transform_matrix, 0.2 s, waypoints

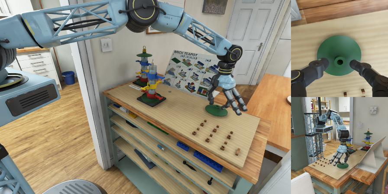R 687 -683 62, -3 -5 -100, -50 -86 6, 45, tips 0 -35 176, 30 124 157, 0 33 178, -30 124 157. Camera -103 -609 471, 79 38 -48, 44 -90 1
matrix: 0.866 -0.499 -0.026 0.687 -0.500 -0.864 -0.052 -0.683 0.004 0.058 -0.998 0.062; gripper: 0.045; thumb: 0.000 -0.035 0.176; index: 0.030 0.124 0.157; middle: 0.000 0.033 0.178; ring: -0.030 0.124 0.157

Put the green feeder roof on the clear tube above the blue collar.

matrix: 0.860 -0.510 -0.029 0.687 -0.511 -0.859 -0.047 -0.683 -0.001 0.055 -0.998 0.055; gripper: 0.046; index: 0.030 0.124 0.158; ring: -0.030 0.124 0.158
